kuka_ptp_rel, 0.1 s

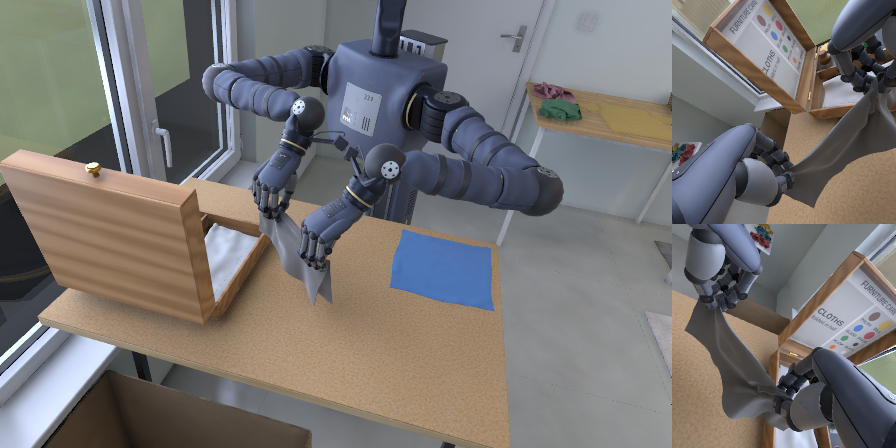R joints 91 3 -85 97 55 -90 83, 499 120 1002, 1 0 -100, 99 17 1, 0, tips 16 42 122, 20 56 125, 4 56 125, -12 52 122, -28 54 109. L joints 82 69 -74 112 77 -65 20, 537 285 1006, 1 2 -100, -92 40 0, 0, tips 16 -42 122, 20 -56 125, 4 -56 124, -12 -53 122, -28 -55 109. Torso joints 662. Base. Camera 1036 742 1569, -62 -53 -58, -69 71 9

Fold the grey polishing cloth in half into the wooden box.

; hold
